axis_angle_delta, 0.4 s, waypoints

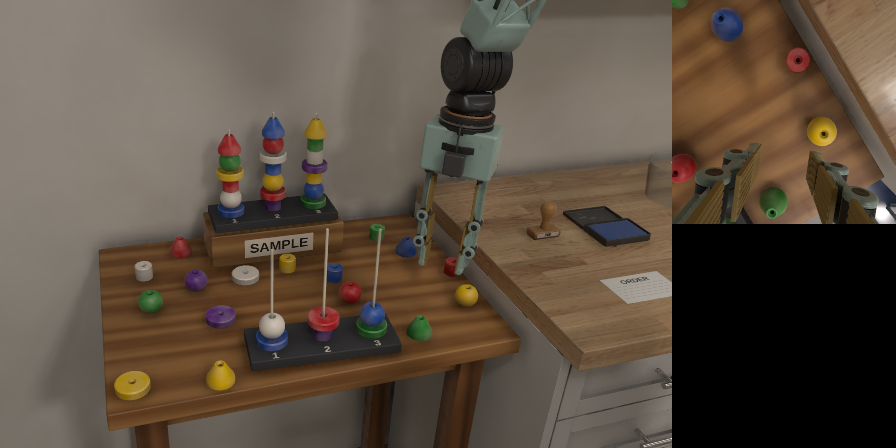R 719 193 107, -4 6 -100, -65 -76 -2, 53. Base. Camera -197 729 720, 83 -30 -47, -31 -95 5

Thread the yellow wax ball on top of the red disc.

position: -1.1 -5.3 -3.9; rotation: -0.21 0.18 -0.96 3.7
base: 0.0 0.0 0.0
